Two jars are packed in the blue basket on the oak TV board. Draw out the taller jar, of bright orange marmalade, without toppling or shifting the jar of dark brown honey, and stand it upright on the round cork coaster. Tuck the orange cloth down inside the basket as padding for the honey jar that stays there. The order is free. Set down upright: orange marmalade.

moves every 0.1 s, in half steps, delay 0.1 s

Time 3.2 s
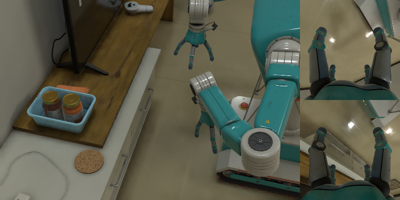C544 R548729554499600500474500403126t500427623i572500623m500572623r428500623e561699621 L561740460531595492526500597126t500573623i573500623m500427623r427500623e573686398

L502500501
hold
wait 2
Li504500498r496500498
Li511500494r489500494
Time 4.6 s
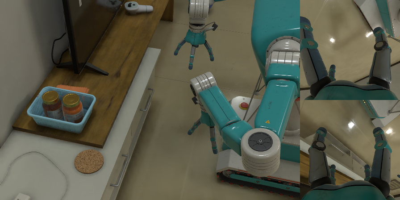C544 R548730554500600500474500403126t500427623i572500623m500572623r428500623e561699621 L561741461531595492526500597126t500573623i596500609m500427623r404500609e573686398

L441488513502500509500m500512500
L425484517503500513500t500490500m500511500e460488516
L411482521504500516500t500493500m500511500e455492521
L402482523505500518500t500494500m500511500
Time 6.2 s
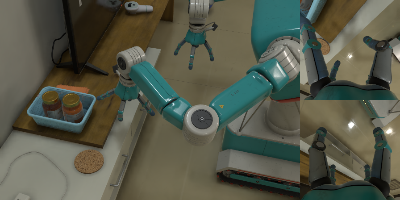C544 R548730554500600500474500403126t500427623i572500623m500572623r428500623e561699621 L478727480484599505526500596084t500549623i595500610m500451623r405500610e536692428

L400480522503500518500
L402480523503500519500
L400480522505500520500
L403480521505500518500
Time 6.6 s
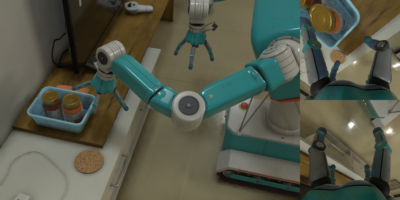C544 R548730554500600500474500403126t500427623i572500623m500572623r428500623e561699621 L458723484473596507526500596084t500549623i595500610m500451623r405500610e530691438

L412482519503500518500
L427484517502500515500
L447488512503500511500
L465492507502500509500
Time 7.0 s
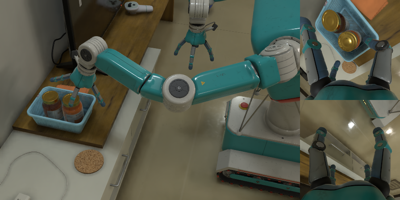C544 R548730554500600500474500403126t500427623i572500623m500572623r428500623e561699621 L440720489464593510527500596084t500549623i595500610m500451623r405500610e524686451

L482494503
hold
hold
hold
hold
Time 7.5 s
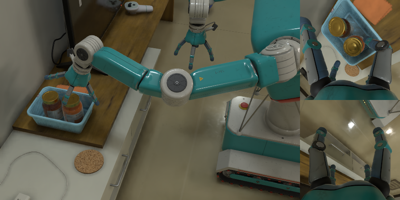C544 R548730554500600500474500403126t500427623i572500623m500572623r428500623e561699621 L437720489461591510527501596084t500549623i595500610m500451623r405500610e523685455

R502496501499500502500
L502496499
L502494499
R501498498
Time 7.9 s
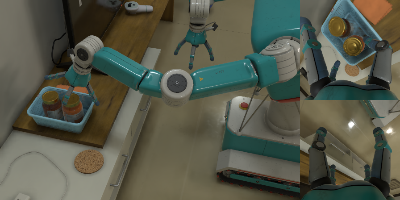C544 R548729554499600500474499403126t500427623i572500623m500572623r428500623e562699621 L437720489461591510527501596084t500549623i595500610m500451623r405500610e523685455

hold
hold
hold
L501512502502502501500
L502528507
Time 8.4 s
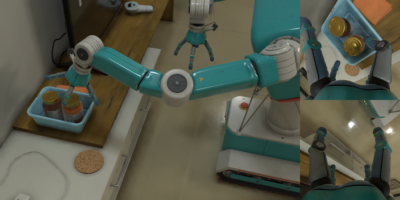C544 R548730553499600500474499403126t500427623i572500623m500572623r428500623e561699621 L437720489461591510527500596084t500549623i595500610m500451623r405500610e523685455

L498540508
L494538507
L493534504
L493526502
